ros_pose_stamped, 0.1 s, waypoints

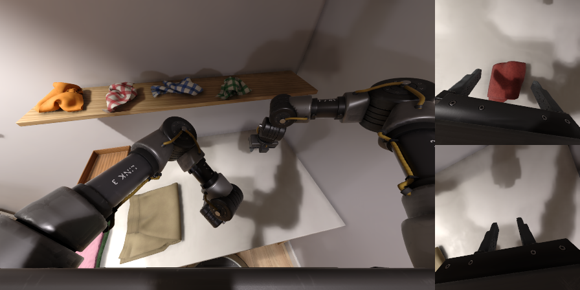R 584 -191 992, 35 1 -94, 2 -100 -1, 40. L 402 -17 864, 56 -13 -82, -22 -97 0, 107. Base. Head 0 48. Camera 129 0 1527, 67 0 -74, 0 -100 0
right_pose: {position: {x: 0.5836, y: -0.1905, z: 0.9922}, orientation: {x: -0.984, y: -0.009, z: -0.177, w: 0.005}}
right_gripper: {position: 0.0398}
left_pose: {position: {x: 0.4022, y: -0.0170, z: 0.8637}, orientation: {x: 0.947, y: -0.107, z: 0.301, w: 0.032}}
left_gripper: {position: 0.1071}
base: {forward: 0.0000, left: 0.0000, turn_left: 0.000}
head: {pan: -0.001, tilt: 0.837}

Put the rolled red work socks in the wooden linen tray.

right_pose: {position: {x: 0.5837, y: -0.1908, z: 0.9919}, orientation: {x: -0.984, y: -0.009, z: -0.177, w: 0.005}}
left_pose: {position: {x: 0.4064, y: -0.0166, z: 0.8504}, orientation: {x: 0.948, y: -0.109, z: 0.296, w: 0.033}}
base: {forward: 0.0000, left: 0.0000, turn_left: -0.001}
head: {pan: -0.003, tilt: 0.838}
